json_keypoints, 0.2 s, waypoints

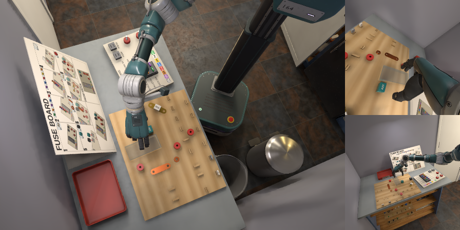R 585 -346 99, 2 2 -100, 89 45 2, 76, tips 15 2 125, 24 92 125, 6 92 125, -10 40 66, -21 39 59. Base. Camera 796 -244 1045, -32 -2 -95, -31 95 8
{"arm": {"points": [582.8, -348.5, 219.2, 542.2, -367.8, 98.1, 627.8, -325.0, 100.4], "thumb": [14.9, 1.5, 124.6], "index": [23.7, 92.4, 125.5], "middle": [6.5, 91.9, 125.1], "ring": [-9.9, 40.1, 66.3], "little": [-21.0, 39.1, 59.4]}, "base": [0.0, 0.0, 0.000]}

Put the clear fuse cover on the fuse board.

{"arm": {"points": [607.9, -334.2, 204.6, 570.9, -360.3, 83.5, 649.2, -304.3, 85.8], "thumb": [15.0, 0.8, 124.5], "index": [23.7, 92.2, 125.3], "middle": [6.5, 92.0, 125.1], "ring": [-9.3, 40.1, 65.9], "little": [-21.4, 39.1, 59.4]}, "base": [0.2, 0.0, 0.000]}
